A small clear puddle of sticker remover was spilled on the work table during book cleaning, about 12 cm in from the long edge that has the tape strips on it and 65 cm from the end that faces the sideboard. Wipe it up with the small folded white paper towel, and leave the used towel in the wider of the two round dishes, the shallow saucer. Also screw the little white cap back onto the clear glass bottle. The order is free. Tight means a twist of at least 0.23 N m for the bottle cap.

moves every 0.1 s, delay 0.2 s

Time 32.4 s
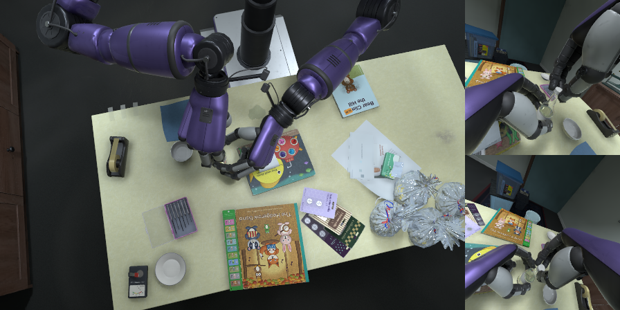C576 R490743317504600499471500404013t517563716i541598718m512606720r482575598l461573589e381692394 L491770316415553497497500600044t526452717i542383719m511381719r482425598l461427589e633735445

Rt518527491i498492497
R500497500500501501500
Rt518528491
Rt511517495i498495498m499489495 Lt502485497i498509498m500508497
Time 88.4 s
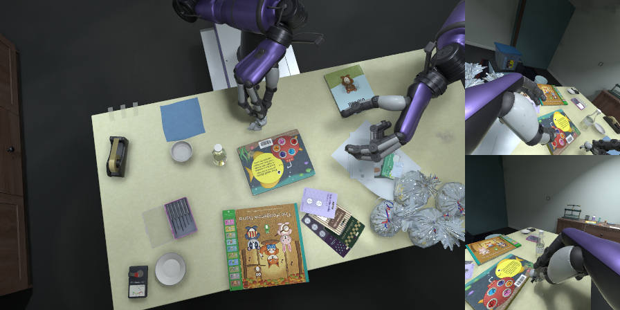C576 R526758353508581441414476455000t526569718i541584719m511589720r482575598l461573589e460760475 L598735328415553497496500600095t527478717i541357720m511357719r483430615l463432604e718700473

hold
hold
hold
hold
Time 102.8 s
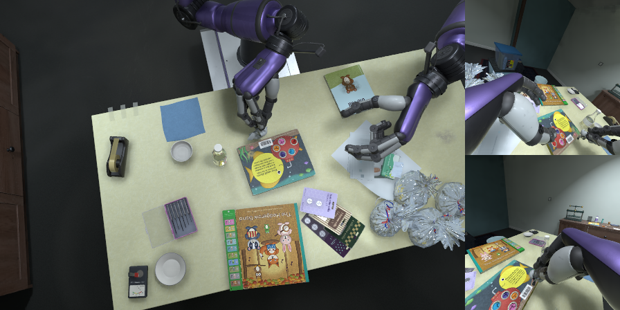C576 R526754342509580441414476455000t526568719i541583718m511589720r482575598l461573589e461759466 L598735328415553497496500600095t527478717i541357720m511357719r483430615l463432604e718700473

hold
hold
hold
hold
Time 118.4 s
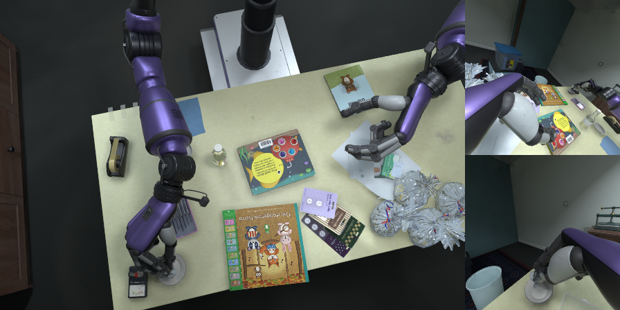C576 R446761221517571431420469449000t526568719i540583718m511589720r482575598l461573589e423733408 L598735328415553497496500600095t527478717i541357720m511357719r483430615l463432604e718700473

hold
hold
hold
R500507501
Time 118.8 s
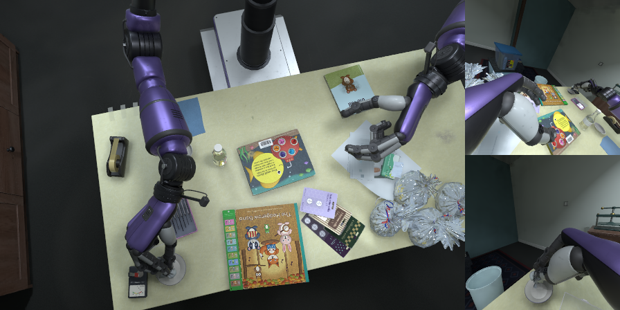C576 R446761221517571431420469449000t526568719i540583718m511589720r482575598l461573589e423733408 L598735328415553497496500600095t527478717i541357720m511357719r483430615l463432604e718700473

R500516500
R500522499t501512496m499494497
R500523499t501514496i500499500m499493497
R500523500t502516495i499498499m499492496
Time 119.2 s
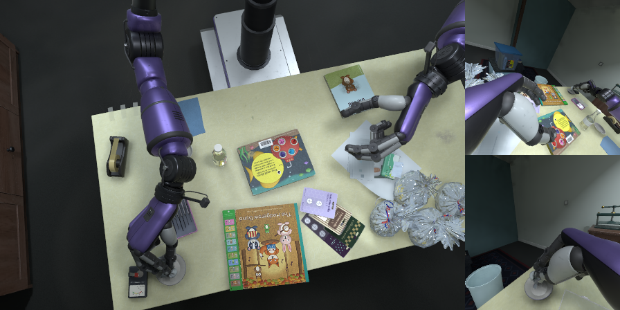C576 R446766221517571432420469449000t526568719i540583718m511589720r482575598l461573589e424733408 L598735328415553496496500600095t527478717i541357720m511357719r483430615l463432604e718700473

R500522500t502518495i499497499e514494489
R499518500t502519494i499496498m499491496
R499513500t502521493i499495498m499490495
R499506501
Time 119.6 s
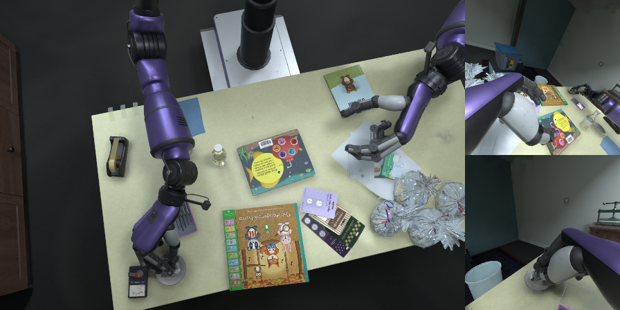C576 R447775220517571432420469448000t526568718i540584718m511589720r482575598l461573589e427733408 L598735328415553496496500600095t527478717i541357720m511357719r483430615l463432604e718700473

hold
R499499502t502518495i499497499m499491496
Rt502513496i499500500m499494497
Rt501511497
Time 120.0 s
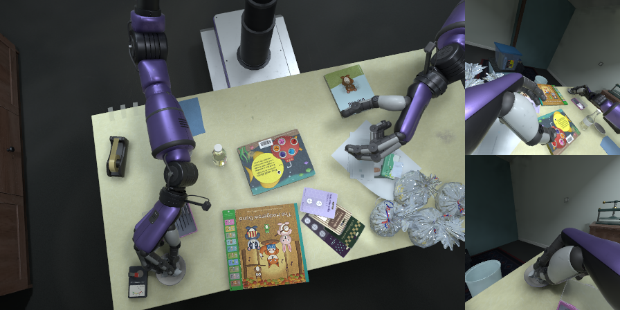C576 R446779219517571431420469449000t526568718i541583718m511589720r482575598l461573589e428734408 L598735328415553497496500600095t527478717i541357720m511357719r483430615l463432604e718700473

Rm500494497
Ri500499499
hold
hold
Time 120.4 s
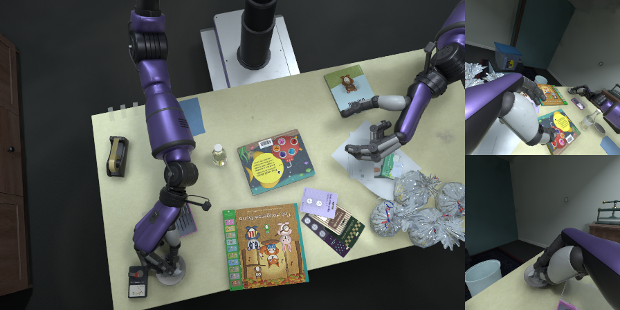C576 R446779219517571431420469449000t526568719i540584719m511589720r482575598l461573589e428734408 L598735328415553497496500600095t527478717i541357720m511357719r483430615l463432604e718700473

hold
hold
Rt501511497i501506502m499495498r499500500
Rt501503498i501508502m500503499r500499503l502498503
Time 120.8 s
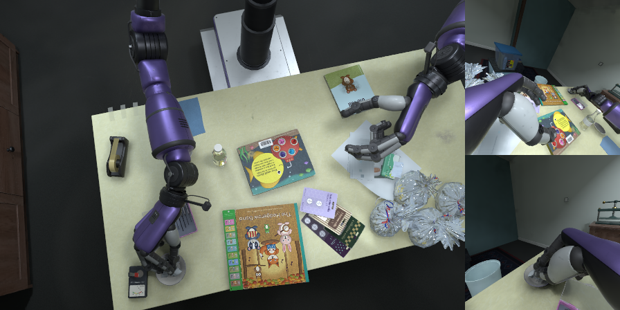C576 R446779219517571431420469449000t526568719i540583718m511589720r482575598l461573589e428734408 L598735328415553497496500600095t527478717i541357720m511357719r483430615l463432604e718700473

Rt500492499i502516502m500514499r500496511l501498506
Rt501488499i502522501m500518500r500497509l502496513
Rt500486500i501518500m500516500r500497513l501497511
Rt500492500i500515500r500499508
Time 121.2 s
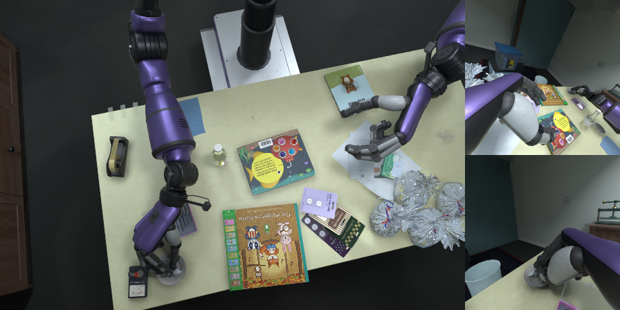C576 R446779219517571431420469449000t526568718i541589720m511593719r483573602l462571592e428734408 L598735328415553497496500600095t527478717i541357720m511357719r483430615l463432604e718700473

Ri499505499r500498505l500500503
Rr500500502
hold
Rr500501501l501500501
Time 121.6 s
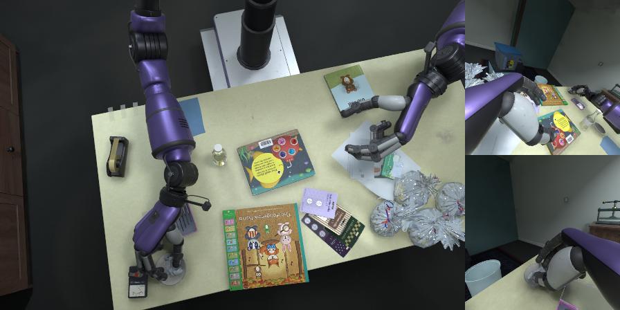C576 R446779219517571431420469449028t526555717i542610720m511609719r483570614l462568603e428734408 L598735328415553497496500600095t527478717i541357720m511357719r483430615l463432604e718700473

R499495502t500494500i500506500m500506500
R499486504t500489500i500511500m500511500
R499477505
R498471506
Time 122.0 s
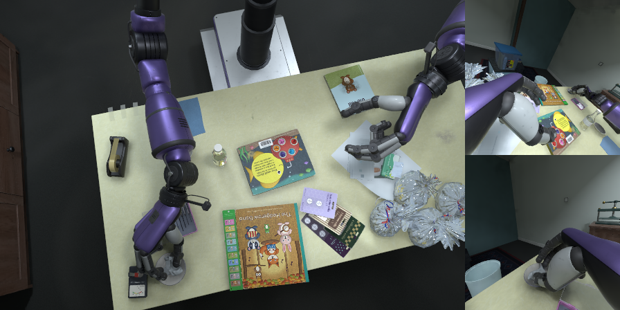C576 R446778220516571431420469449035t526552717i541612719m511612719r483570615l463569604e428734408 L598735328415553497496500600095t527478717i541357720m511357719r483430615l463432604e718700473

R497468509e496494494
R496466514e491495497
R495463520e489498501
R493461527e486500506
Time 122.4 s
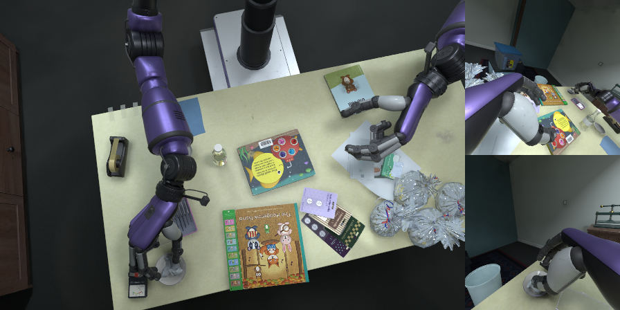C576 R445765223516571431420469450050t526544717i541620719m511620719r483570616l463569605e424734410 L598735328415553497496500600095t527478717i541357720m511357719r483430615l463432604e718700473

R492462530e484500507
R493466528e486499505
R493472523
R496479517
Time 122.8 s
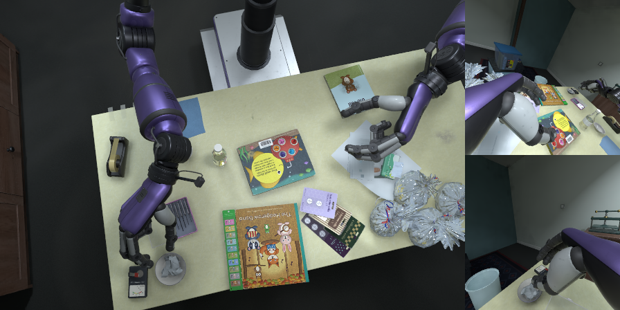C576 R443749235516570431419469450050t526544717i541620719m511620719r483570616l463569605e416736416 L597735328415553497496500600095t527478717i541357720m511357719r483430615l463432604e718700473

R497486511
R498493505
hold
hold
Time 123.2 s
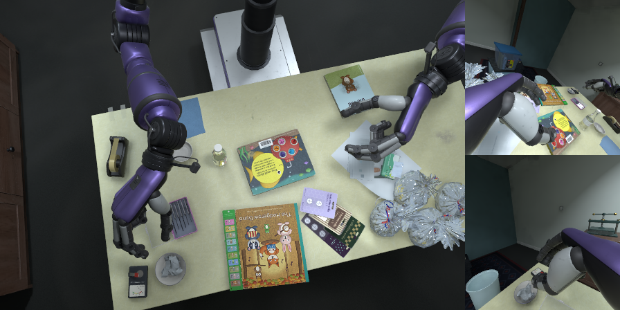C576 R441741241516571431420469449050t526544717i541620719m511620719r483570616l463569605e411737420 L598735328415553497496500600095t527478717i541357720m511357719r483430615l463432604e718700473

hold
hold
hold
R500498501
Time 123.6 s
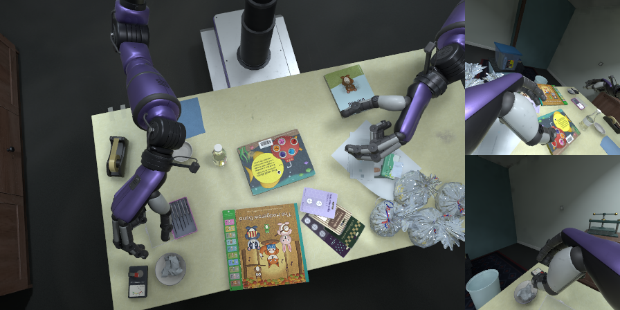C576 R441741241517571431420469449050t526544717i541620719m511620719r483570616l463569605e410737420 L597735328415553497496500600095t527478717i541357720m511357719r483430615l463432604e718700473

hold
hold
hold
hold
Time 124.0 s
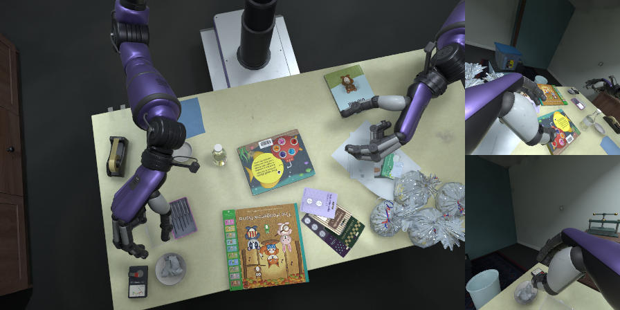C576 R441741241517571431420469449050t526544717i541620719m511620719r483570616l463569605e410737420 L598735328415553497496500600095t527478717i541357720m511357719r483430615l463432604e718700473

hold
hold
hold
hold
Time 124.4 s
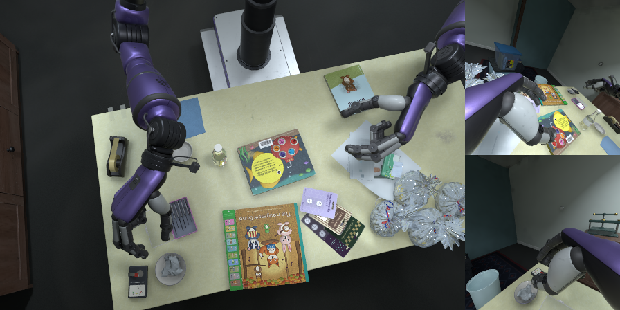C576 R441741241517571431420469449050t526544717i541620719m511620719r483570616l463569605e410737420 L598735328415553497496500600095t527478717i541357720m511357719r483430615l463432604e718700473

hold
hold
hold
hold
